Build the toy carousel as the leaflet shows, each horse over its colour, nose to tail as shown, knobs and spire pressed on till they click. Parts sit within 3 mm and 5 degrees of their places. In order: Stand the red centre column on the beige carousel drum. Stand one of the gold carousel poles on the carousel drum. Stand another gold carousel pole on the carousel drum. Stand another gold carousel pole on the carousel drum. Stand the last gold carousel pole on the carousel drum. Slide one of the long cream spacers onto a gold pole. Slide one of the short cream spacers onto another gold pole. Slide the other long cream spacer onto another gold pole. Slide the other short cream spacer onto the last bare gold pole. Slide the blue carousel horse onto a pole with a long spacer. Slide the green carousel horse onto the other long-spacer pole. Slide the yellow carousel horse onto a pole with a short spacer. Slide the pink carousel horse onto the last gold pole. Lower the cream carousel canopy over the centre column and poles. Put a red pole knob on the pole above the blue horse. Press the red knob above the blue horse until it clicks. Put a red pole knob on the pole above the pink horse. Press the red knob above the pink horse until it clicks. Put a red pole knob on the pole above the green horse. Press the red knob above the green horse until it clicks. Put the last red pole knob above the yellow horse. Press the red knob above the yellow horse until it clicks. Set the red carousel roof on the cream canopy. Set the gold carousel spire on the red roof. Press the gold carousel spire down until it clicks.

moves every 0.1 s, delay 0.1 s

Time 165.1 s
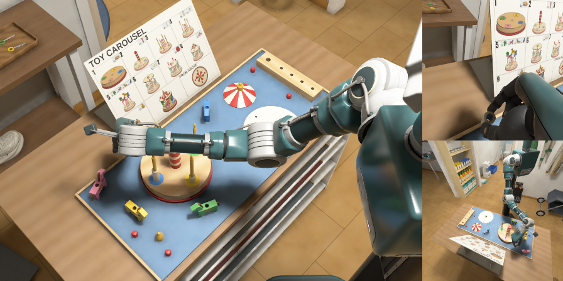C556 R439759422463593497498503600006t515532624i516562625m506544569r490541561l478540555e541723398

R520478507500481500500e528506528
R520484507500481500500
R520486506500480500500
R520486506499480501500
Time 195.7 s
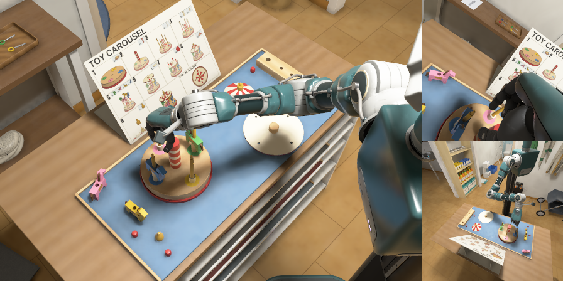C556 R473736406491599490427500568017t515525624i515570625m507543574r490541566l479539560e566718433

R492505481500519499500e475509473
R491506480500519500500
R490508479501519500500
R490510479501519500500
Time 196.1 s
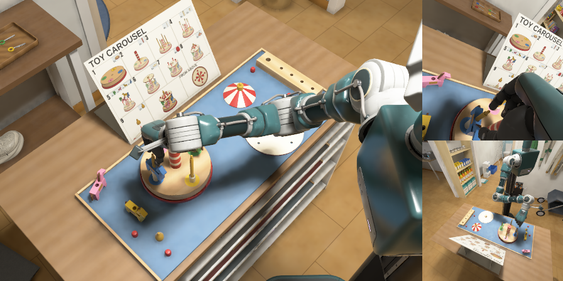C556 R469739397489599494452501588017t515525624i515570625m507543574r490541566l479539560e553723417

R490511479500518500500
R490512479500518500500
R491513480500519500500
R491514482500519500500e485502461
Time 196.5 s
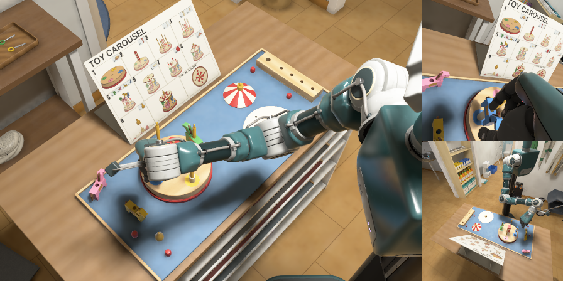C556 R464744390489599496475501597017t515525624i515570625m507543574r490541566l479539560e547725405

R493515484500519500500e489502455
R494515486500519500500e490500456
R496516488501519499500e489497462
R496516489501518500500e488494468
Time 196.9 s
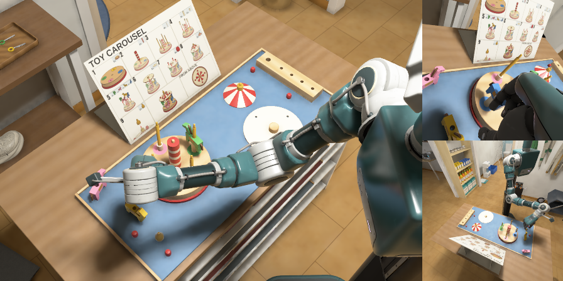C556 R461752383490599499507501600017t515525624i515570625m507543574r490541566l479539560e541725383

R496516491500518500500e487491473
R497517493500519500500e486489479
R498517494500519500500e484487484
R499518495500519500500e483486490
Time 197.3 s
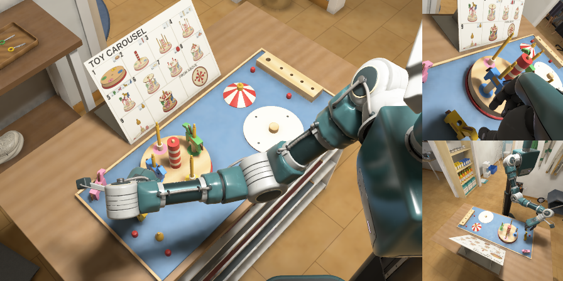C556 R459758380491600502532501595017t515525624i515570625m507543574r490541566l479539560e537722375

R499517496500518500500e483485495
R500516498499517500500e483486499
R501513499499514501500e486488501
R501510500500510500500e489489501
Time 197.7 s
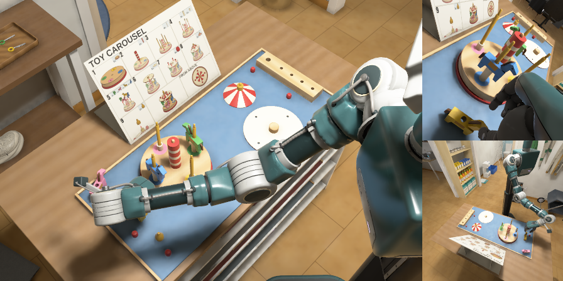C556 R458767379492600504557501582017t515525624i515570625m507543574r490541566l479539560e529716373

R501506500500506500500e491492501
R501502499500503500500
hold
hold
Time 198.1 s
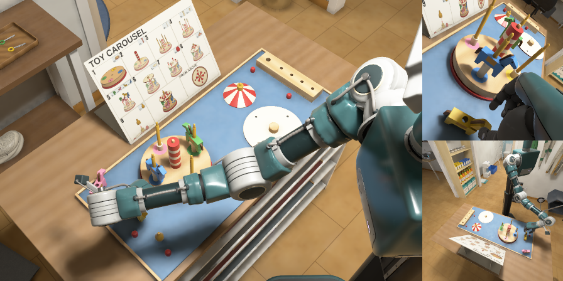C556 R458768379493600505562501579017t515525624i515570625m507543574r490541566l479539560e527714373

hold
R502510499498501500500
R502520498e494494504
R502520498498501499500e492492506
R502515500e493493505
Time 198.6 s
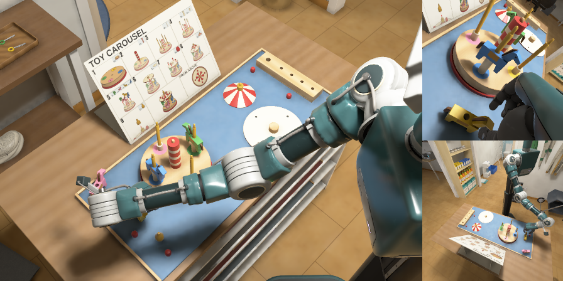C556 R458773378493600503562502578017t515525624i515570625m507543574r490541566l479539560e527713373

R502508500e496496503
hold
hold
hold
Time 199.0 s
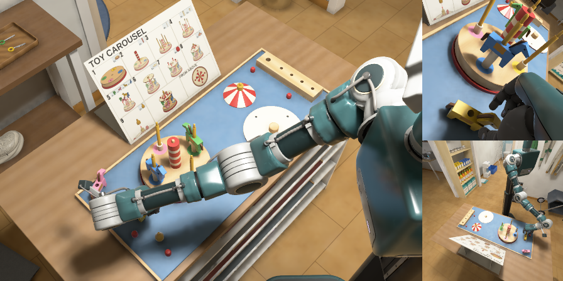C556 R459777378494600502563502578017t515525624i515570625m507543574r490541566l479539560e525712375

R501499499t500503500i500497500
Rt500505500i500495500
Rt500505500
Rt500505500i501495500
